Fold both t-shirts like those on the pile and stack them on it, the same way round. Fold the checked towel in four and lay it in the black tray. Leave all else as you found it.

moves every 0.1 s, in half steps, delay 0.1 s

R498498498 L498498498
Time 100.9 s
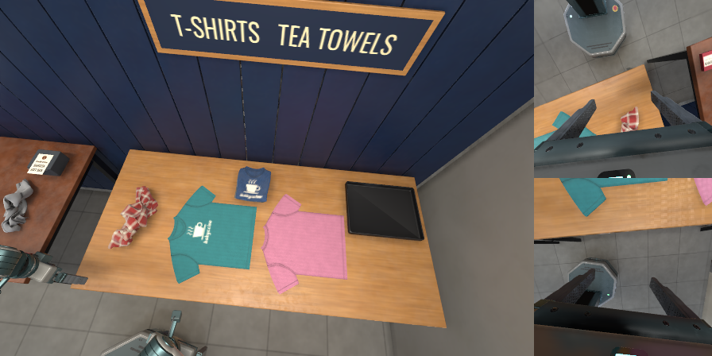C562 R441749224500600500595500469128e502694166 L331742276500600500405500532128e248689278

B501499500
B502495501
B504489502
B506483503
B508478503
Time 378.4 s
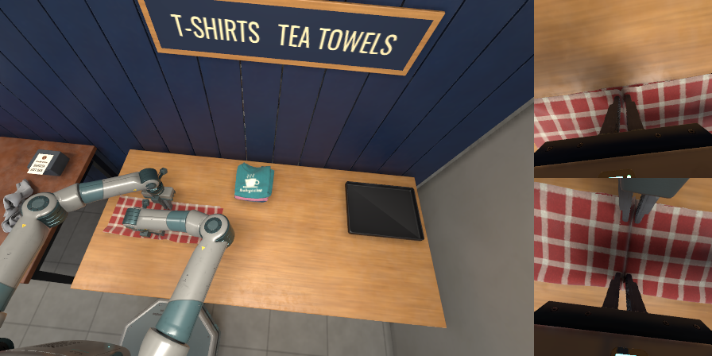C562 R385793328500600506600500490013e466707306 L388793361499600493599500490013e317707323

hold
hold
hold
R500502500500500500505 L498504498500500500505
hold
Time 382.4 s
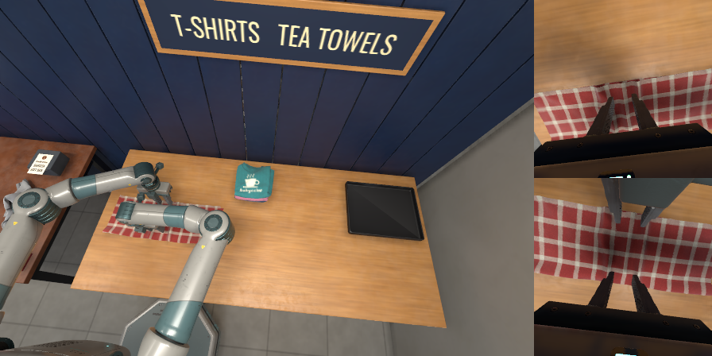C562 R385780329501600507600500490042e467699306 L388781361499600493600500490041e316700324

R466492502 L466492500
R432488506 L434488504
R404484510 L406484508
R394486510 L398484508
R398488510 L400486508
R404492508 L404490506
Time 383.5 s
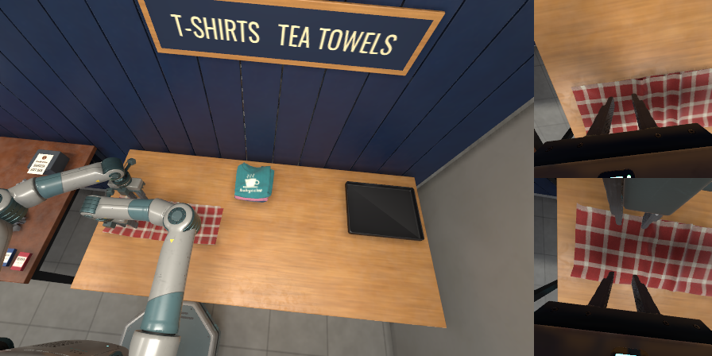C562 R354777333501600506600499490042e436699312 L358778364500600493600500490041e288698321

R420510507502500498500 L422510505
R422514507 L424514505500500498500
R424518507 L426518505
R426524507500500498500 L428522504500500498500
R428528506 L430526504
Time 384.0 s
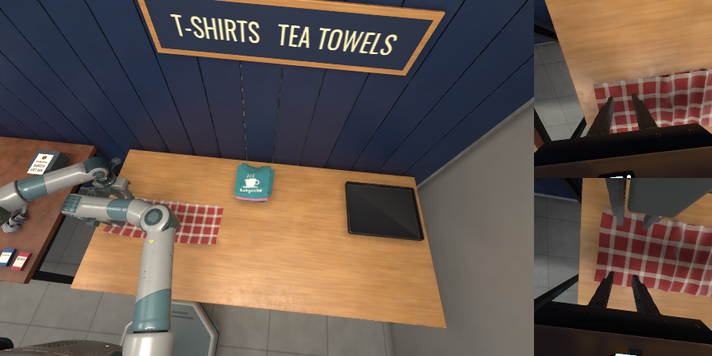C562 R336780335503600506600498490042e414702310 L340781365501600493600498490041e273700316

R430532506 L432528504500500498500
R436532506502500498500 L438530504500500498500
R456522503 L456522503
R476512499
hold
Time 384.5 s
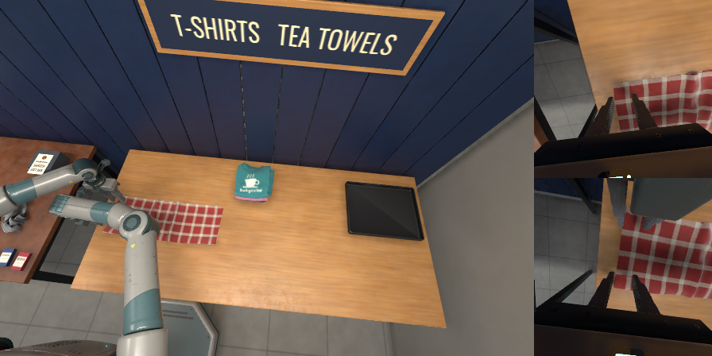C562 R323786336505600506599496490042e400706307 L328787366503600493599496490041e266703313

L502498498
hold
hold
hold
hold
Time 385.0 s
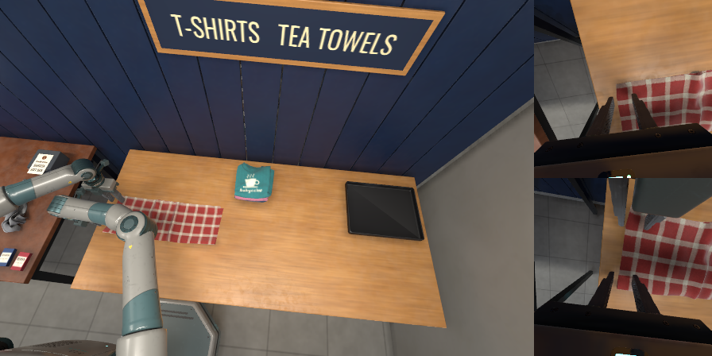C562 R322787336504600506599496490042e400706306 L327787367503600493599497490041e266703313

R504496498
R504496500
hold
hold
hold
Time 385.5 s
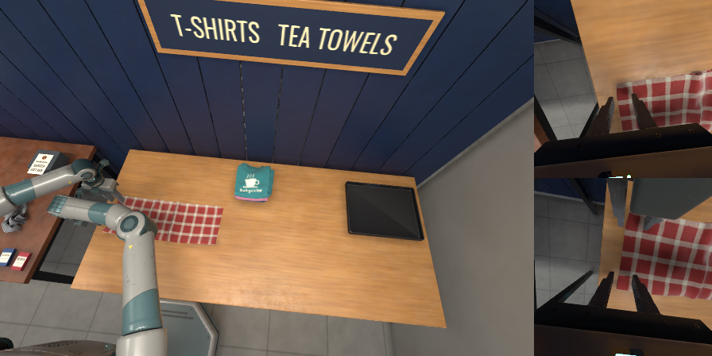C562 R322787336504600506599496490042e400706307 L327787367503600493599497490041e266703313

hold
R506512496 L502510498
R510524495 L502522498
R512532495 L502530498
R512530497 L502528498
R510524497 L500520498
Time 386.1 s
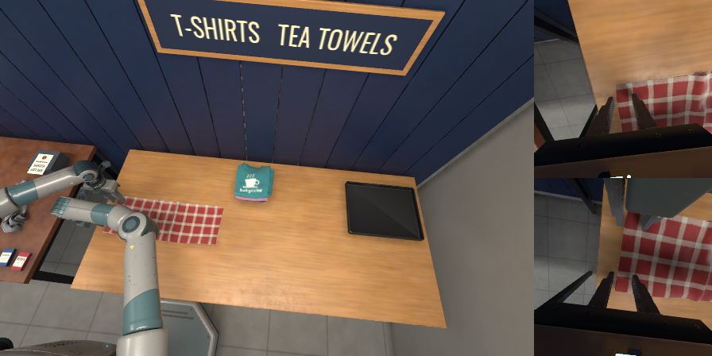C562 R324791336504600506599496490042e401708307 L327791367503600493599497490041e266705313

R508516498 L500514498
hold
hold
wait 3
R504502498 L502502498
R506502498500500500494 L504502498500500500495
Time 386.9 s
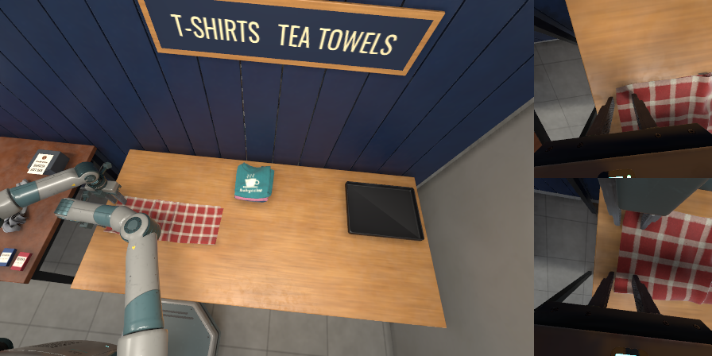C562 R324793336504600506599496490042e402709307 L327793367503600493599496490041e267706313

R508502498 L506502498
R510502497500500500491 L508502498500500500490
R510502497 L508502498
R510502497500500500493 L508502498500500502494
R512502497 L510502495
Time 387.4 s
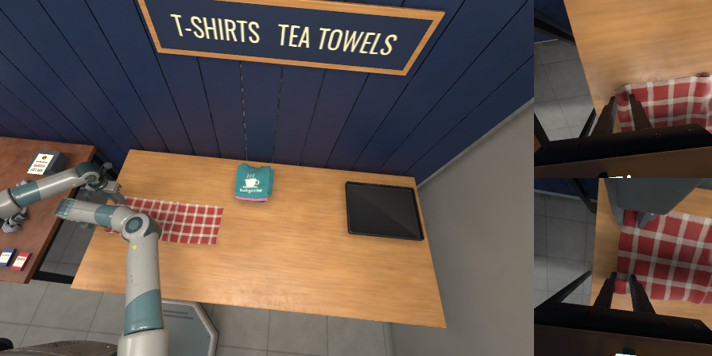C562 R325793336504600506599496490025e403709307 L328793367503600493599496490025e267706313

R512502497500500500497 L510502495500500502497
R512502497 L512502495
R510502499500500502495 L510502495498500500494
R510502499 L510502495
L508502498
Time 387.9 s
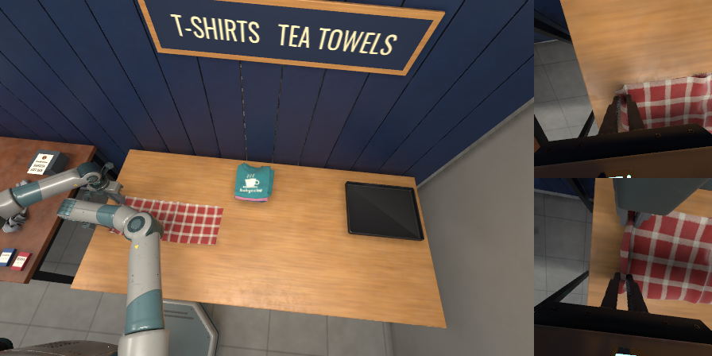C562 R327793336504600506599497490016e405709307 L330793366503600493599497490015e268706314

hold
R506502498
L504502496
R506502498502500498496 L504502496500500500497
hold
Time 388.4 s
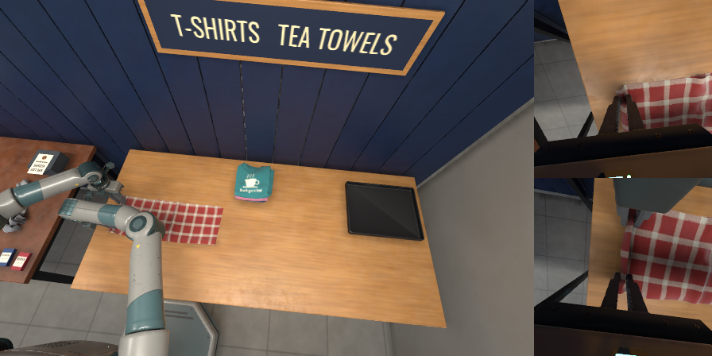C562 R327793336504600506600497491015e406709308 L330793366503600493599496490015e269706314

hold
R502502500500500500500
hold
hold
hold
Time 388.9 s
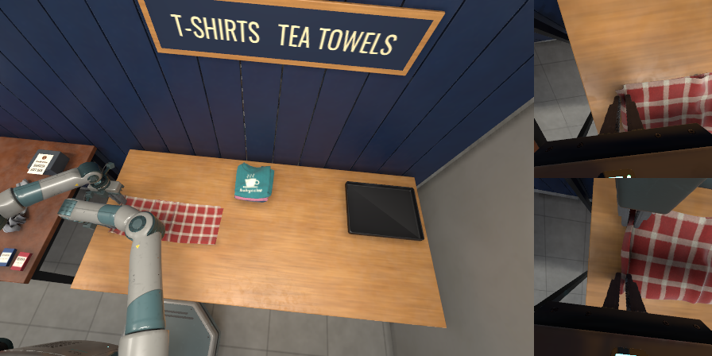C562 R328793336504600506599496491012e405709308 L331793366503600493599496490013e269706314

R504502498500500500494 L502502496500500502494
R504502498500500500494 L502502496500500502494
hold
hold
hold
